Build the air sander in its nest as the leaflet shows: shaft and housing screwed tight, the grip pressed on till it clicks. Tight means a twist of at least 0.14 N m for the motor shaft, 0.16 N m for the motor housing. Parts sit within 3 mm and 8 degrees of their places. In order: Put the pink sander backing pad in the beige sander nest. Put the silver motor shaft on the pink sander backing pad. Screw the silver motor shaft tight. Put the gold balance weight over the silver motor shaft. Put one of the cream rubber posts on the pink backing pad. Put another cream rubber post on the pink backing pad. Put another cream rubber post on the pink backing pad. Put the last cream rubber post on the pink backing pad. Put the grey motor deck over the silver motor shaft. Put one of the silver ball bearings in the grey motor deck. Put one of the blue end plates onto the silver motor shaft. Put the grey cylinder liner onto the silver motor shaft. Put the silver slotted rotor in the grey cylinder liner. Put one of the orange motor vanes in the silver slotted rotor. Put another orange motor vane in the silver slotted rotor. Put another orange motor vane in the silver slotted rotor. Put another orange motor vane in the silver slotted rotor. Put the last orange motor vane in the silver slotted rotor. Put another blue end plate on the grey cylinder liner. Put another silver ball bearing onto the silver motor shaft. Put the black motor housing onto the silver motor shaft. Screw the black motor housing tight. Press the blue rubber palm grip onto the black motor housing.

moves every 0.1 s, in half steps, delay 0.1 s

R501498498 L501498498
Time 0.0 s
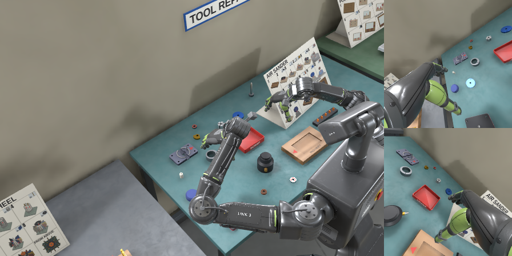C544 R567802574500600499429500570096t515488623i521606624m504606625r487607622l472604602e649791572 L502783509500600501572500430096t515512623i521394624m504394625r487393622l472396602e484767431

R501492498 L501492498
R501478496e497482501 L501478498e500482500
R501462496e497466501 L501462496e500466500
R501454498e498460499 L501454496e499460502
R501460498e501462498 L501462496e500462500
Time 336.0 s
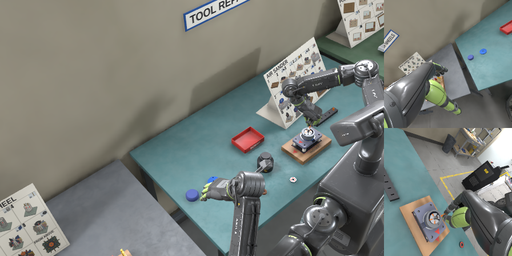C544 R602816565500600500592500460000t515539624i516553626m506544564r490542557l478541552e647747563 L501755429500600500572500431096t515512623i521394624m504394625r487393622l472396602e508756354

R498534495
R503522499
hold
hold
hold
hold
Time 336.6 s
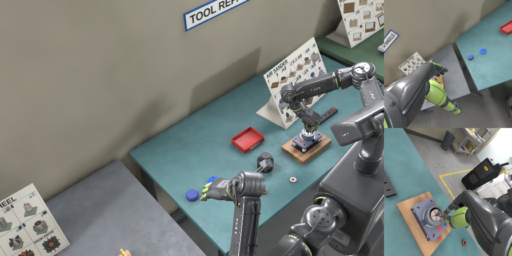C544 R601820564499600500591501459000t515539624i516553626m506544564r490542557l478541552e647749564 L501755429500600500572500431096t515512623i521394624m504394625r487393622l472396602e508756354

hold
R504500501
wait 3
R500498500499496496500
R499500504496488486500
R498504506497486484500
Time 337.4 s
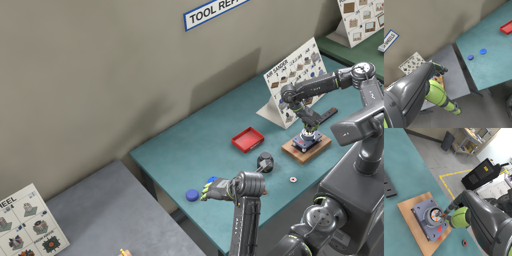C544 R602821564501600500592500460000t515539624i516553626m506544564r490542557l478541552e646749564 L501755429500600500572500431096t515512623i521394624m504394625r487393622l472396602e508756354

R499508502
R503510499501498498500
R503510499
R503510499
R502508501
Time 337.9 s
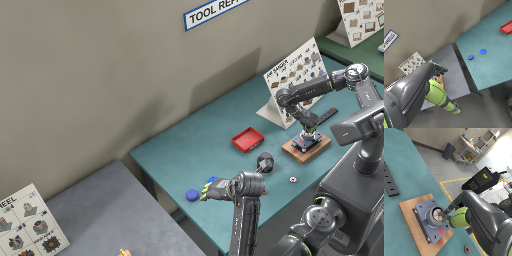C544 R601823565508600499594492466000t515539624i516553626m506544564r490542557l478541552e641751564 L501755429500600500572500431096t515512623i521394624m504394625r487393622l472396602e508756354

hold
hold
hold
R503498499t501505498i501495498
Rt500502499i500498499
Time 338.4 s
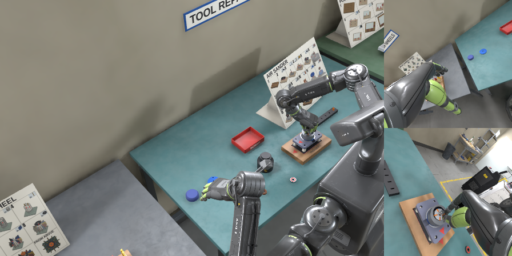C544 R601824565508600499594492466000t515539624i516553626m506544564r490542557l478541552e641751564 L501755429500600500572500431096t515512623i521394624m504394625r487393622l472396602e508756354

Rt500499500i500501500
Rt500497500i500503500
Rt500496500i500503500
hold
hold
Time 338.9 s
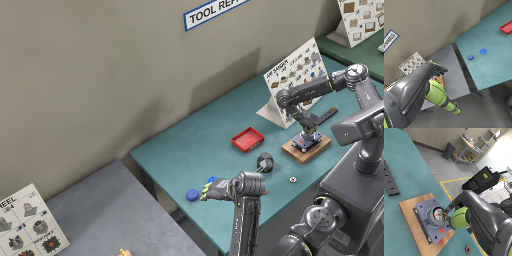C544 R602824565508600499594492466000t515538623i516556626m506544564r490542557l478541552e641751564 L501755429500600500572500431096t515512623i521394624m504394625r487393622l472396602e508756354

Rt500496501
R500496500
R501482498t500495501
R502468501
R508462507500496500500t500499501i500502500m500500502r500499502l500499501
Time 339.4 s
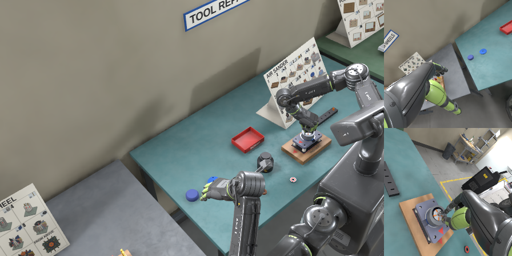C544 R601821565508600499594493466002t515533624i516557626m506544564r490542557l478541552e641750564 L501755429500600500572500431096t515512623i521394624m504394625r487393622l472396602e508756354

R517464517500492500500t500502500i499502500m500498504r500499504l500500503
R535470538500488500500m500498505l500500503
R551480559499482502500m500499504l500499503
R563492573499474502500m500499503r500500502l500500503e553494495
R569500582501470503500m500500502l500500502e553496493
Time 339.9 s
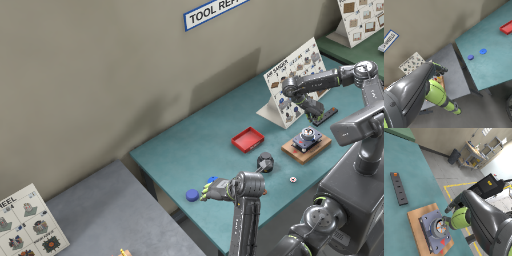C544 R611815577506600500598494481000t515535624i516559626m506542570r490541561l478540556e651747563 L501755429500600500572500431096t515512623i521394624m504394625r487393622l472396602e508756353

R569506586501466503500m500500502r500500502l500500502e551502493
R569512586499464502500r500500502
R570516584499462502500m500501502
R570520584501462503500r500500502l501500501
R569526582501462503500m500501502r500499502l501499502
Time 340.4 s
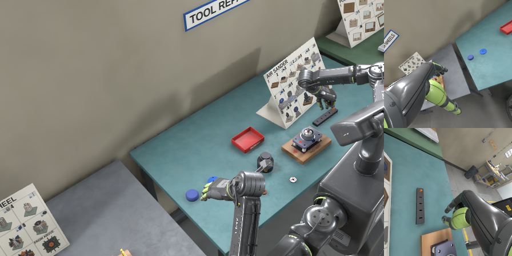C544 R629818601503600500599497514001t515535624i516559626m506543573r490541564l478540558e665750561 L501755429500600500572500431096t515512623i521394624m504394625r487393622l472396602e508756354

R567532581501462503500
R564540578501464503500
R559546572501468503500e528532493
R547550559501474503500e516532497
R535554544502478501500e507524498
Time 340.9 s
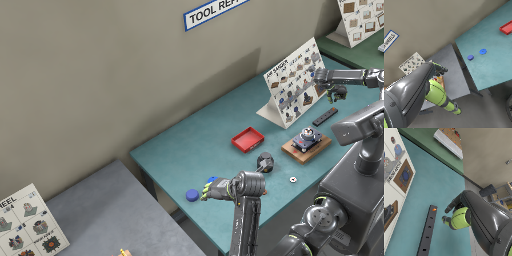C544 R645830621501600499590500543001t515535624i516559626m506544574r490540566l479539560e673756558 L501755429500600500572500431096t515512623i521394624m504394625r487393622l472396602e508756354

R520548526502484501500
R511538510502490501500
R503520503
hold
hold
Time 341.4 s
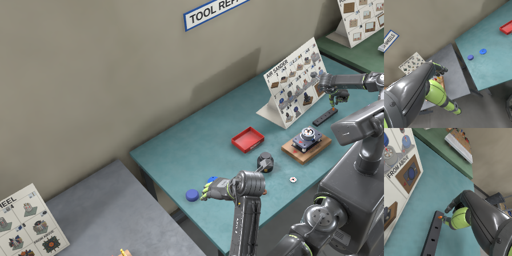C544 R648838625500600500586500550001t515535624i516559626m506544574r490540566l479539560e673759559 L501755429500600500572500431096t515512623i521394624m504394625r487393622l472396602e508756354

hold
hold
hold
R499498496
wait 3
R503508499499500502500t500497500i500503500
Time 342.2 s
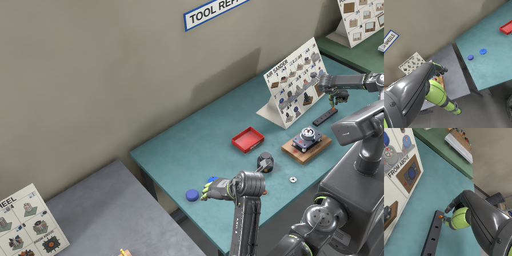C544 R648838624500600500586499550001t515535624i516559626m506544574r490540566l479539560e673759559 L501755429500600500572500431096t515512623i521394624m504394625r487393622l472396602e508756354

R502522501
R500528500
R499524497
R501514498
hold
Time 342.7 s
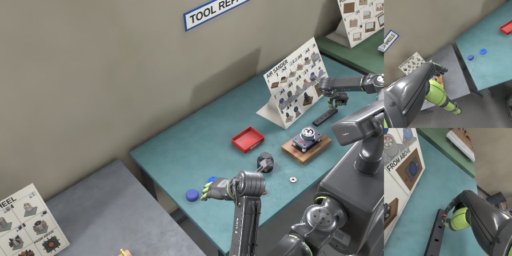C544 R648844625500600500587500550005t515532624i516561626m506544574r490540566l479539560e671761560 L501755429500600500572500431096t515512623i521394624m504394625r487393622l472396602e508756354

hold
hold
Rt500506500i500495500
hold
Ri501494500
Rt500505500i501494500
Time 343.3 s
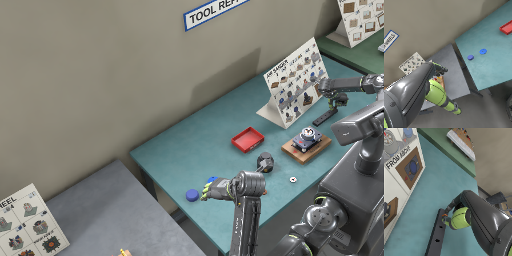C544 R648845625500600500586500550000t515537624i516557626m506544574r490540566l479539560e671761560 L501755429500600500572500431096t515512623i521394624m504394625r487393622l472396602e508756354

Rt500504500i501494500
hold
Rt501504498i501494498m500500499l500500499
Rt501508496i501493497m500500497r500500497l500500497
Rt501509496l501500497
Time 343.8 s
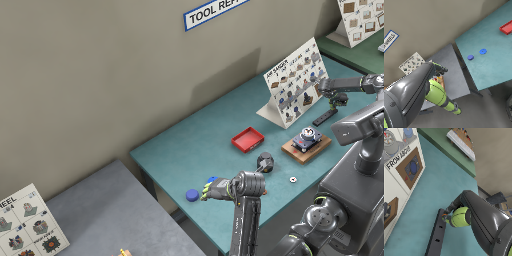C544 R648845625500600500586500550000t515538625i517551626m506544574r490540566l479539559e671761560 L501755429500600500572500431096t515512623i521394624m504394625r487393622l472396602e508756354

Rt501509497i501496498m500500497r500500497
R501494498m500500497r500500497l501501498
R501480496
R499462496500502500500i500497498m500500497r500500497l500500498
R498446495498512499500m500500497r500500497l500500498
